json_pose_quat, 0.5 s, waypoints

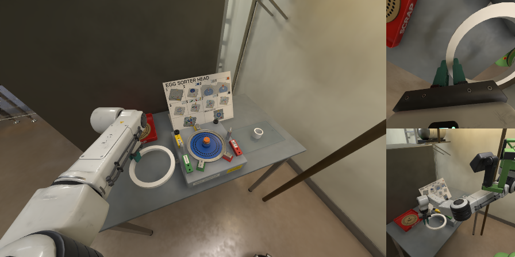R 870 222 950, 1 0 -100, -78 -62 -1, 16. Base. Camera 509 154 1443, 57 -35 -75, -52 -85 0
{"arm": {"position": [0.870, 0.222, 0.950], "rotation": [0.003, -0.901, 0.434, -0.003], "gripper": 0.016}, "base": [0.000, 0.000, 0.000]}

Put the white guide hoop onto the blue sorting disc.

{"arm": {"position": [0.866, 0.144, 1.050], "rotation": [0.000, -0.901, 0.434, -0.001], "gripper": 0.000}}
